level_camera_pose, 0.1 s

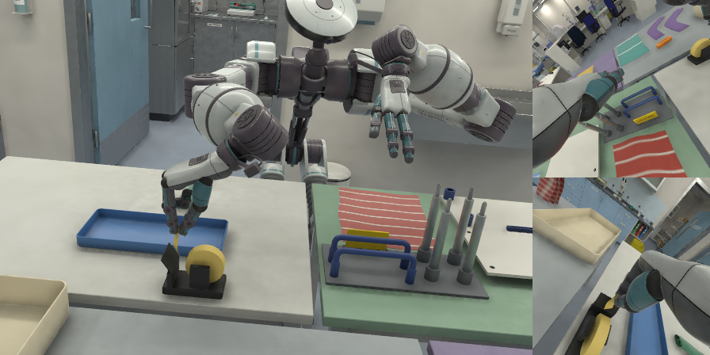R -139 493 897, -16 99 0, -99 -16 3, 0, tips 22 48 154, 26 64 155, 9 56 79. L 312 380 1145, 0 100 0, -7 0 100, 35, tips 72 -128 92, 38 -177 119, 6 -189 125. Base. Camera 1459, 3 39 92, 100 -8 0
R465623474484599500401484503000t500500500i500500500m500500500 L578595536500600500493500600035t500500500i500500500m500500500 B500500500

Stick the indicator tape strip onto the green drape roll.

R466622474t501515495i501484494 L578595536500600500493500600034t501500500i500500499m499500500
